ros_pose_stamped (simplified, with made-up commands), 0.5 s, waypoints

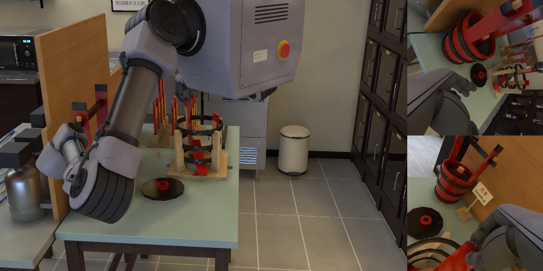R 544 -354 293, 0 -3 -100, 45 89 -2, 3, tips 15 36 124, 21 55 125, 5 54 125, -12 41 57, -27 38 53. L 278 163 287, -30 -95 -8, -72 16 67, 96, tips 15 12 123, 26 -105 124, 5 -106 125, -16 -106 122, -40 -102 103. Base. Camera -648 813 795, 64 -68 -37, -73 -69 0
right_pose: {position: {x: 0.5437, y: -0.3543, z: 0.2929}, orientation: {x: 0.231, y: 0.973, z: -0.013, w: 0.003}}
right_gripper: {position: 0.0032}
right_thumb: {thumb_x: 0.0153, thumb_y: 0.0360, thumb_z: 0.1237}
right_index: {index_x: 0.0211, index_y: 0.0547, index_z: 0.1253}
right_middle: {middle_x: 0.0050, middle_y: 0.0536, middle_z: 0.1254}
right_ring: {ring_x: -0.0116, ring_y: 0.0411, ring_z: 0.0575}
right_little: {little_x: -0.0274, little_y: 0.0385, little_z: 0.0528}
left_pose: {position: {x: 0.2782, y: 0.1630, z: 0.2867}, orientation: {x: 0.621, y: -0.395, z: 0.178, w: 0.653}}
left_gripper: {position: 0.0960}
left_thumb: {thumb_x: 0.0151, thumb_y: 0.0120, thumb_z: 0.1231}
left_index: {index_x: 0.0259, index_y: -0.1055, index_z: 0.1244}
left_middle: {middle_x: 0.0050, middle_y: -0.1062, middle_z: 0.1253}
left_ring: {ring_x: -0.0161, ring_y: -0.1063, ring_z: 0.1217}
left_little: {little_x: -0.0397, little_y: -0.1021, little_z: 0.1032}
base: {forward: 0.0000, left: 0.0000, turn_left: 0.000}

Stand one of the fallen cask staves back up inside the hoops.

right_pose: {position: {x: 0.5111, y: -0.4111, z: 0.3024}, orientation: {x: 0.186, y: 0.982, z: 0.039, w: 0.014}}
right_gripper: {position: 0.0000}
right_thumb: {thumb_x: 0.0205, thumb_y: 0.0727, thumb_z: 0.1040}
right_index: {index_x: 0.0191, index_y: 0.0346, index_z: 0.1152}
right_middle: {middle_x: 0.0050, middle_y: 0.0344, middle_z: 0.1142}
right_ring: {ring_x: -0.0115, ring_y: 0.0419, ring_z: 0.0559}
right_little: {little_x: -0.0275, little_y: 0.0398, little_z: 0.0508}
left_pose: {position: {x: 0.2780, y: 0.1627, z: 0.2866}, orientation: {x: 0.621, y: -0.395, z: 0.178, w: 0.653}}
left_thumb: {thumb_x: 0.0150, thumb_y: 0.0120, thumb_z: 0.1231}
left_index: {index_x: 0.0259, index_y: -0.1054, index_z: 0.1244}
base: {forward: 0.0001, left: -0.0001, turn_left: 0.000}
